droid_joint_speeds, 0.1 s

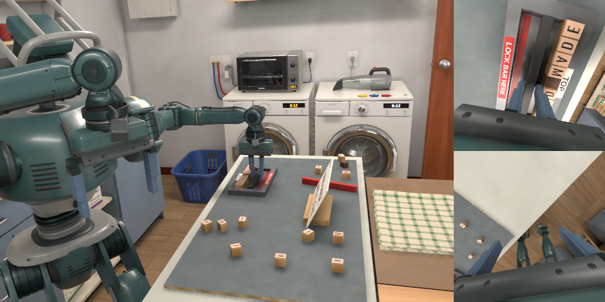R joints 126 13 -103 71 -55 98 -124, 478 -44 1174, 0 0 -100, 0 -100 0, 110. L joints 103 137 -100 104 81 -92 -90, 83 632 897, 0 -1 -100, -84 -55 1, 21. Torso joints 376. Base. Camera 1075 -293 1456, -74 59 -33, 64 76 -7

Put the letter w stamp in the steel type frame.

[0.00, 0.00, 0.00, 0.00, 0.00, 0.00, 0.00, 0.00, -0.14, -0.02, 0.35, 0.05, 0.16, -0.23, 0.02, 0.73, 0.000, 0.000, 0.000, 0.00]
